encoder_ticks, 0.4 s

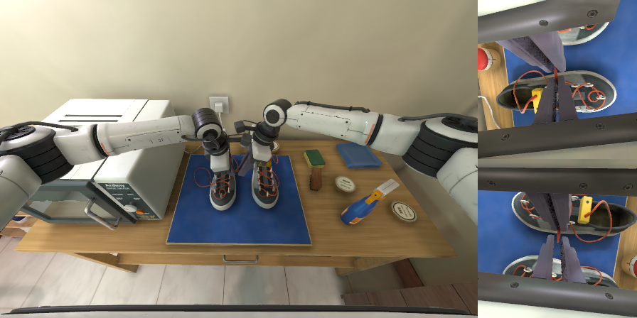R joints 81 22 -94 77 95 -64 -39, 519 -11 122, 0 35 -94, 100 3 1, 13. L joints 77 23 -91 91 -110 70 -17, 516 27 122, 21 -19 -96, -98 -7 -20, 5. Torso joints 362. Base. Head 0 49. Camera 148 0 609, 66 0 -75, 0 -100 0
2964,2293,976,2929,3132,1319,1604,13,2928,2314,1016,3087,802,2845,1858,5,362,0,0,2048,2049,2602

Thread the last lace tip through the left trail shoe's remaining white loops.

2995,2331,962,3003,3106,1316,1654,22,2953,2315,1033,3091,828,2871,1851,0,362,0,0,2048,2048,2601
